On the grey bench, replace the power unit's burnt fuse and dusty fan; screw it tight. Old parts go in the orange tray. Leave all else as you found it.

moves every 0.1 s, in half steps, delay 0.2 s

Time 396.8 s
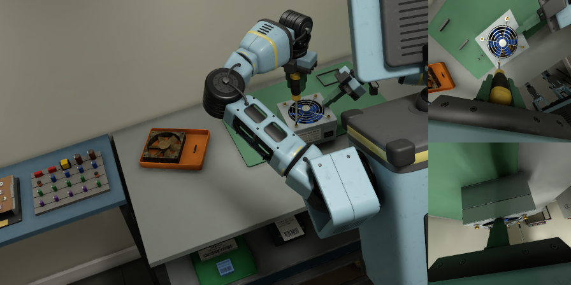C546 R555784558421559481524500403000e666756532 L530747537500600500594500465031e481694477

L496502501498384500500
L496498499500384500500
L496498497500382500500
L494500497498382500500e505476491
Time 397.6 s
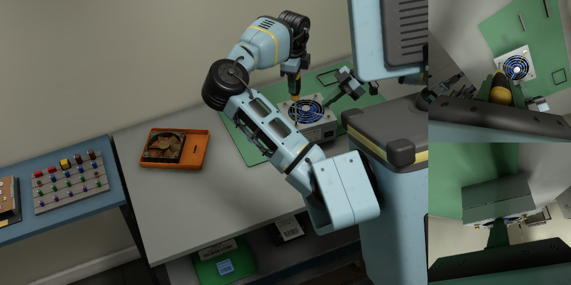C546 R555784558422559481524500403000e666755532 L528747536500600500526500596031e483686475

L500508502500546500500
L499504504500594500500e495516505
L501504506500616500500
L501504506500618500500
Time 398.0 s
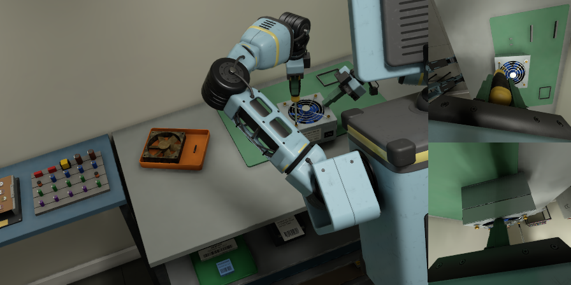C546 R555784558421559481524500403000e666756532 L528748536500600501521499598031e483687475

L501504504500620500500
L502504502500620500500e497518508
L504504503500620500500
L504504503500620500500
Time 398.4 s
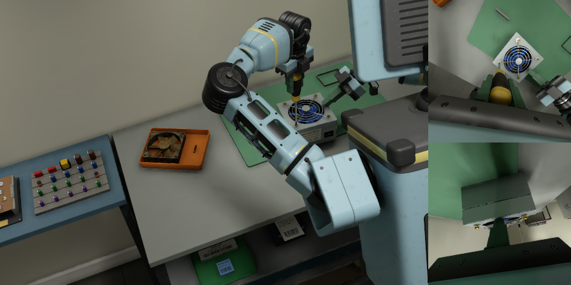C546 R555784558421559481524500403000e666756533 L529748537500600500583500556031e482691476

L502504500500620500500
L502504500500620500500e495516503
L502504498500620500500
L502504498500620500500
